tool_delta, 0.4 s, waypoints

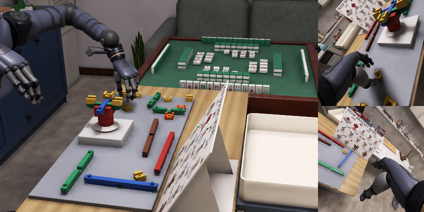R -347 413 1000, 0 100 0, 96 0 -28, 96, tips 15 -12 123, 21 106 124, 4 106 125, -13 107 122, -28 104 102. L -143 669 1595, 2 100 -4, -62 4 79, 45, tips 15 -17 125, 24 -77 125, 6 -77 125, -10 -40 66, -21 -39 60. Camera 743, -1 41 91, 100 2 0

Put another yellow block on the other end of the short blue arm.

R500501500 L498503509500500499498t500497500i500502500m500502500r500499499l500500500
